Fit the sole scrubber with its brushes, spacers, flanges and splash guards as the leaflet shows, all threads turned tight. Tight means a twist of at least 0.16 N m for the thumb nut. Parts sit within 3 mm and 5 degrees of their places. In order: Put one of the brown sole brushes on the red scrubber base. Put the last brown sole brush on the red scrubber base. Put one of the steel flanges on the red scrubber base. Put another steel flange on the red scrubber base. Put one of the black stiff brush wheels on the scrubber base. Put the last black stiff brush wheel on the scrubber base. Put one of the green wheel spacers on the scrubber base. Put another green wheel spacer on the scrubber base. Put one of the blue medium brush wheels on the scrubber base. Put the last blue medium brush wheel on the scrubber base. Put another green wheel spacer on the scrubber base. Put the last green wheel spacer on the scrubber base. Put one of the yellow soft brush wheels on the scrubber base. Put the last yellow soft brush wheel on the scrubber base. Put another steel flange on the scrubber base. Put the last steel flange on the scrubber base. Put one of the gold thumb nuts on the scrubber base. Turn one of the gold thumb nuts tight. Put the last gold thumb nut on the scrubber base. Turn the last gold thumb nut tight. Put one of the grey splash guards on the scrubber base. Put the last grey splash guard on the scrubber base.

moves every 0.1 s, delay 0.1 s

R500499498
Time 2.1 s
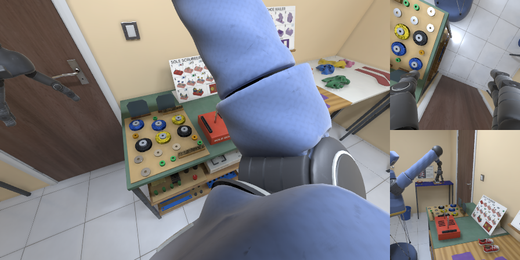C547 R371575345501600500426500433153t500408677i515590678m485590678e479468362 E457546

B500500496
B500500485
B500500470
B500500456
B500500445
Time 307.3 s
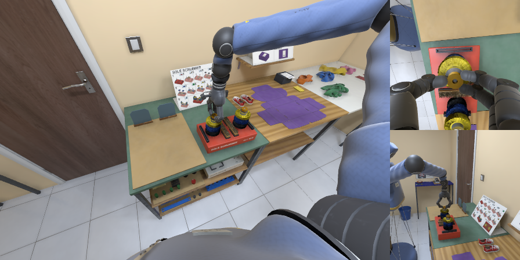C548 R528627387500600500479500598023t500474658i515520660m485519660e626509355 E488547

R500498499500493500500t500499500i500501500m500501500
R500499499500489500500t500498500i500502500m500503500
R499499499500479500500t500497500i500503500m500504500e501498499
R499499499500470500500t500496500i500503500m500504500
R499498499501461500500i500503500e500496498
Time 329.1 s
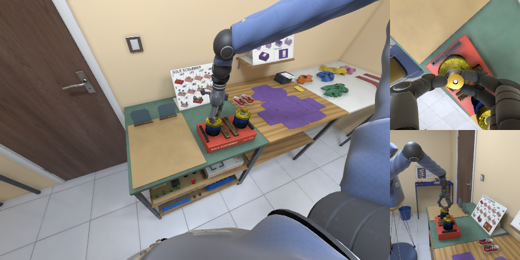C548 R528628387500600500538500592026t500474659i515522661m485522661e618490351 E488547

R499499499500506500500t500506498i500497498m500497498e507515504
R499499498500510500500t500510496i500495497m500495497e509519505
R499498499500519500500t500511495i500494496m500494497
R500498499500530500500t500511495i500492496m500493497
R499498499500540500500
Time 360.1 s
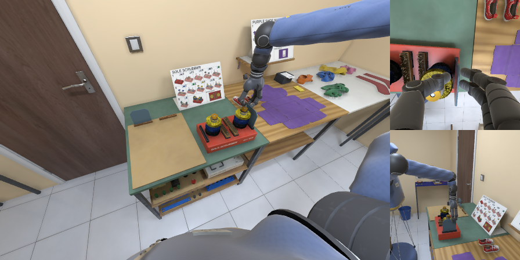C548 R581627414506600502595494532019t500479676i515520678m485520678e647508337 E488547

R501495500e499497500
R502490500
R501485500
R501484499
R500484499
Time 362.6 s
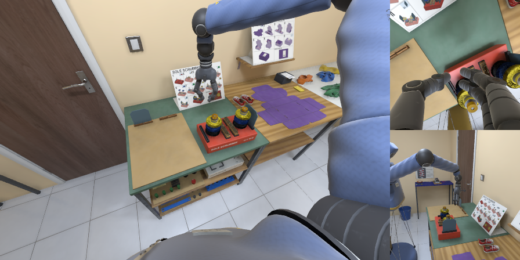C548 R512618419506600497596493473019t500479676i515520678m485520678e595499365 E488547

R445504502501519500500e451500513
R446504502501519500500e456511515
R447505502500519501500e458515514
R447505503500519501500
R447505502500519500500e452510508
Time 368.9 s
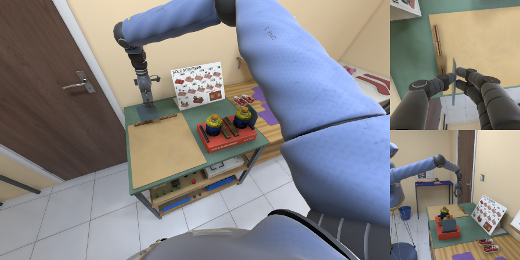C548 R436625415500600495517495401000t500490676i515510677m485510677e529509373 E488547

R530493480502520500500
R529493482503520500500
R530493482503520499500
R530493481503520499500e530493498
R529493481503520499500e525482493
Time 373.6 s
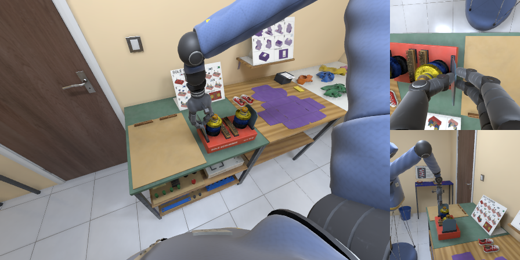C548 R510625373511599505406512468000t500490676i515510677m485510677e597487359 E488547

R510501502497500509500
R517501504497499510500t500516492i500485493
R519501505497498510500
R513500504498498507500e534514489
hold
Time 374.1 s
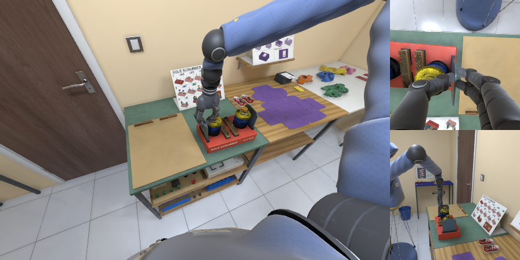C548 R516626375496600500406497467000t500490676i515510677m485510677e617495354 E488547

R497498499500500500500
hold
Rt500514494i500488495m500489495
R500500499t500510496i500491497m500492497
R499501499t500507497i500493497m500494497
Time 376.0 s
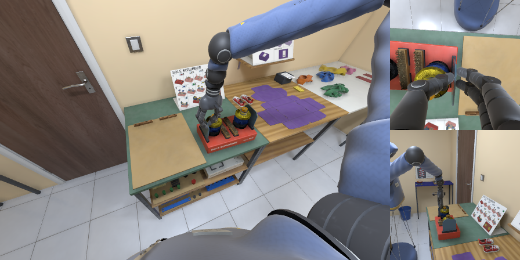C548 R517628376494600499406494466004t500486676i515513678m485512678e619497354 E488547

Rt500493500i500507500m500506500
Rm500505500
Rt500496500
hold
hold
hold
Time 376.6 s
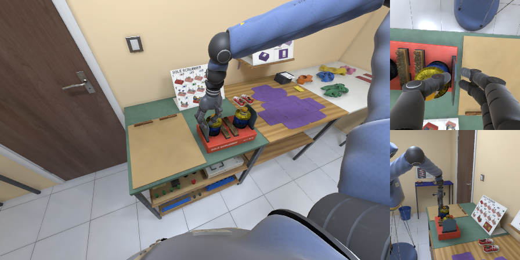C548 R517628376494600499406494466019t500479677i515520678m485519678e619497354 E488547

R499490498t500492500i500509500m500509500
R499480498t500485500i500516500m500516500
R499468498t500486500e504485489
R499459498i500509500e505480485
R500453495e507479482
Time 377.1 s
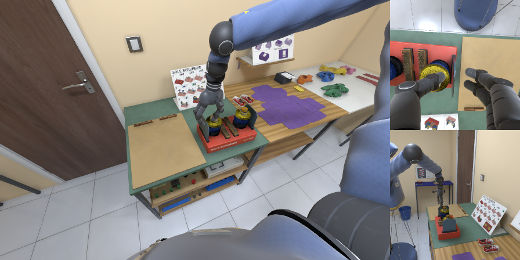C548 R517619375494600499406494466046t500465677i515534678m485533678e620493351 E488547

R503452489e511480479
R507457478e515482477
R510464468e518486477
R512475463e520491478
R511483463
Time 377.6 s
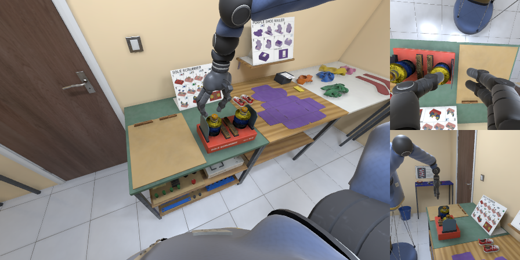C548 R520597366494600500406494466050t500463677i515535678m485535678e627482339 E488547

R509490470
R506494479
R502498489
R500499495
hold
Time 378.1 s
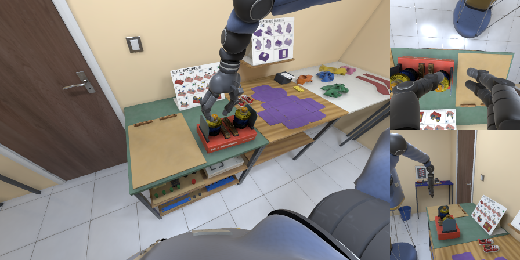C548 R524593355494600499406494466050t500463677i515535678m485535678e633480333 E488547

hold
hold
hold
hold
hold
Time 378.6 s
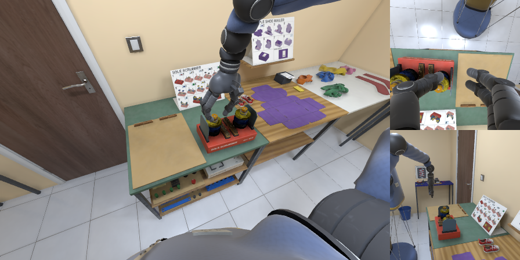C548 R524593354494600499406494466050t500463677i515535678m485535678e633481333 E488547

hold
hold
hold
hold
hold
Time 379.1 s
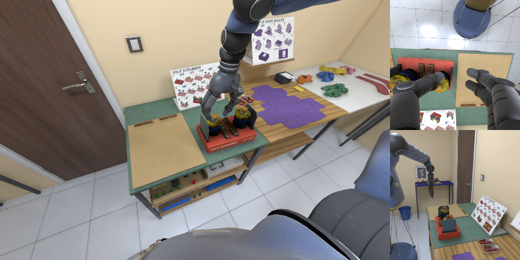C548 R524593354494600499406494466050t500463677i515535678m485535678e633481333 E488547

done
